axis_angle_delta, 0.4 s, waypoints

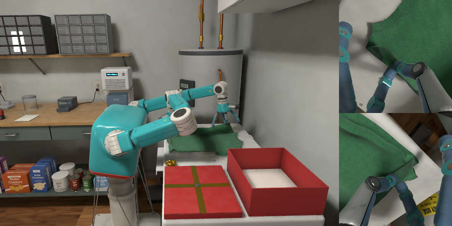R 325 30 60, 0 32 -95, 5 95 32, 0, tips 0 -4 123, 75 0 122, 0 8 126, -75 0 122. L 640 38 80, 18 0 -98, 1 -100 1, 0, tips 0 5 123, 75 0 122, 0 -7 125, -76 0 122. Base. Camera 306 -1214 529, 0 96 -29, 100 -1 -2

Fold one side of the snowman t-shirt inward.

right position: 0.0 -1.2 -1.7; rotation: 1.00 -0.03 0.00 1.3; thumb: 0.0 3.6 -3.7; index: 0.0 0.0 0.0; middle: 0.0 -4.6 -6.2; ring: -0.1 0.0 0.0
left position: 0.1 -1.4 -2.1; rotation: -0.09 -0.95 0.30 0.7; thumb: 0.0 -3.5 -3.5; index: 0.1 0.0 0.0; middle: 0.0 4.5 -6.1; ring: 0.0 0.0 0.0
base: 0.0 0.0 0.0
